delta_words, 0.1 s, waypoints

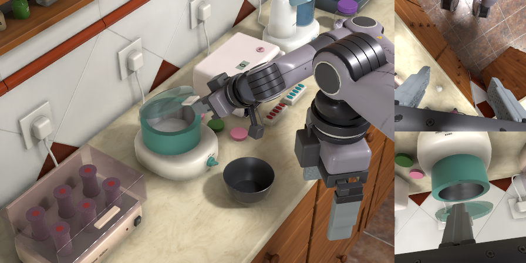R -13 831 1038, -61 64 46, -60 1 -80, 0. L 155 592 544, 0 100 0, 15 0 -99, 94. Camera 1003, -1 66 76, 100 2 0

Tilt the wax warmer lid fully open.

R left 10 up 23 away 8 ccw 2 L right 0
